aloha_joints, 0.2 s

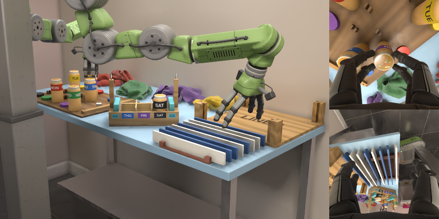R joints 70 16 68 15 130 152 -111, 289 -607 156, 11 33 -94, -95 31 0, 126, tips 18 -74 147, 18 74 147, -18 74 147, -18 -74 147. L joints 15 38 30 29 139 120 -23, 641 349 115, 0 0 -100, 83 55 0, 41, tips 18 28 147, 18 -29 147, -18 -29 147, -18 29 146. Torso joints 761. Base. Camera -864 -1131 532, 79 55 -27, 57 -82 0
[0.267, 0.656, 0.531, 0.514, 2.426, 2.099, -0.400, 0.32, 0.018, 0.028, 0.147, 0.018, -0.029, 0.147, -0.018, -0.029, 0.147, -0.018, 0.029, 0.146, 1.221, 0.276, 1.189, 0.257, 2.274, 2.652, -1.944, 1.00, 0.018, -0.074, 0.147, 0.018, 0.074, 0.147, -0.018, 0.074, 0.147, -0.018, -0.074, 0.147, 0.761, 0.000, 0.000, 0.000]

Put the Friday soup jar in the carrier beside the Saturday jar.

[0.267, 0.656, 0.531, 0.514, 2.426, 2.099, -0.400, 0.22, 0.018, 0.023, 0.147, 0.018, -0.022, 0.146, -0.018, -0.022, 0.147, -0.018, 0.022, 0.146, 1.221, 0.276, 1.189, 0.257, 2.274, 2.652, -1.944, 1.00, 0.018, -0.074, 0.147, 0.018, 0.074, 0.147, -0.018, 0.074, 0.147, -0.018, -0.074, 0.147, 0.761, 0.000, 0.000, 0.000]
